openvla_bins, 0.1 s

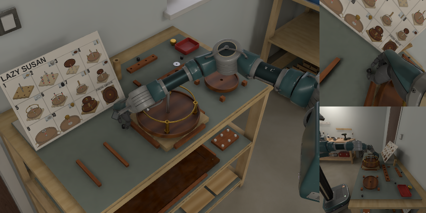R -141 64 1396, 0 71 71, -68 -52 52, 14, tips 15 27 125, 15 67 126, 6 43 74, -10 40 66, -22 39 60. Base. Camera 1066, 0 -71 -70

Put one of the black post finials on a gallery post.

128 129 129 128 128 128 37 128 128 128 128 128 128 128 128 128 128 128 128 128 128 128 128 128 128
